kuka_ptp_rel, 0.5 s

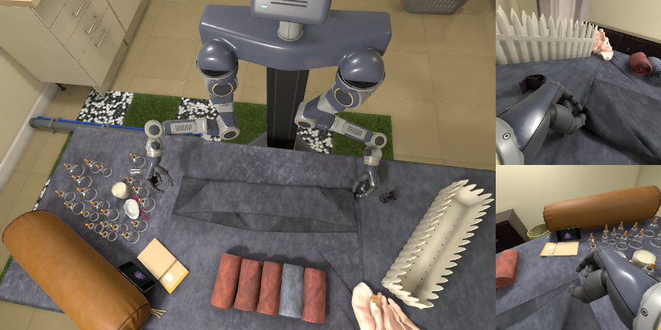R joints 71 7 -5 103 49 -86 1, 383 -431 155, 43 56 -71, 75 -66 -6, 17, tips 15 24 124, 15 69 125, 6 44 74, -10 40 66, -22 39 60. L joints 53 -22 27 94 70 -74 -38, 252 354 13, 51 -52 -68, -72 -69 0, 0, tips 16 -36 123, 16 -58 124, 6 -43 73, -10 -40 64, -21 -39 58. Torso joints 479. Camera 653 18 1135, -38 -13 -92, -16 99 -7

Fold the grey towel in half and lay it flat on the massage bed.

R: GRIP(17.5)
L: GRIP(4.2)
L: SET_thumb({thumb_x -0.3, thumb_y 0.3, thumb_z 0.8})
L: SET_index({index_x 0.0, index_y -0.3, index_z 0.8})
L: SET_middle({middle_x 0.1, middle_y 0.1, middle_z 0.6})
L: SET_ring({ring_x 0.1, ring_y -0.9, ring_z 0.4})
L: SET_little({little_x -0.2, little_y 0.0, little_z 0.8})
